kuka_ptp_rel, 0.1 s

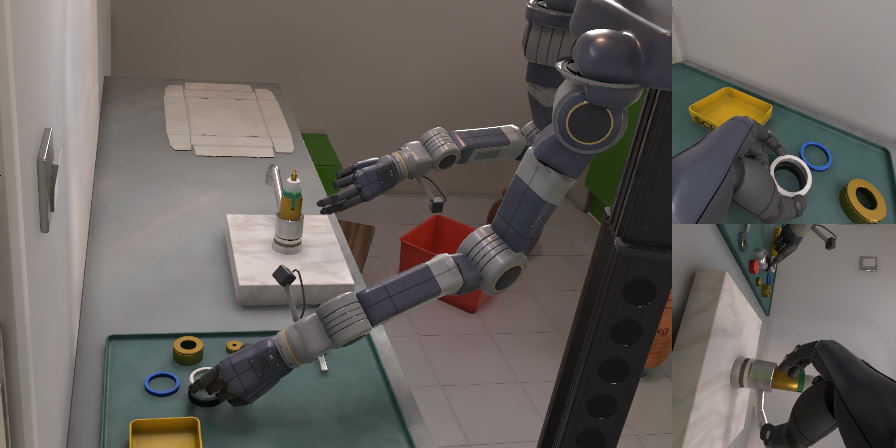R joints 107 25 -141 112 -6 -24 -37, 457 -78 145, 81 -16 -56, 29 94 15, 65, tips 15 7 124, 24 87 125, 7 87 125, -10 40 66, -21 39 60. L joints -9 20 53 68 23 -33 12, 589 394 42, 62 -36 -70, -50 -86 0, 34, tips 15 -12 125, 15 -77 125, 6 -44 65, -10 -42 58, -21 -41 52. Torso joints 694. Base. Camera 375 1434 884, 4 -89 -46, -99 -11 11

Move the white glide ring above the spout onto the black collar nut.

R: PTP_REL {A1 -0.83, A2 -1.97, A3 -1.09, A4 -2.73, A5 -7.34, A6 1.21, A7 1.84}
R: GRIP(65.6)
L: PTP_REL {A1 0.30, A2 0.07, A3 -0.13, A4 -0.66, A5 0.52, A6 0.44, A7 -0.68}
L: GRIP(18.9)
L: SET_thumb({thumb_x 0.0, thumb_y 3.2, thumb_z 0.2})
L: SET_index({index_x -1.0, index_y -3.8, index_z 0.6})
